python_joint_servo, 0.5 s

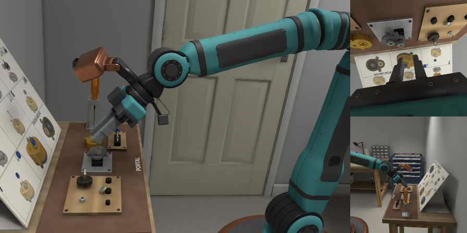R joints -2 -12 119 5 30 -8, 673 35 90, 68 7 -73, -11 99 0, 23. Camera 691 760 433, -24 -90 -36, -97 22 11
arm.servo_j([-0.040, -0.210, 2.074, 0.096, 0.521, -0.136])
arm.gripper.move(0.023)

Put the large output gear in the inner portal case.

arm.servo_j([-0.205, -0.136, 2.071, -0.150, 0.453, 0.202])
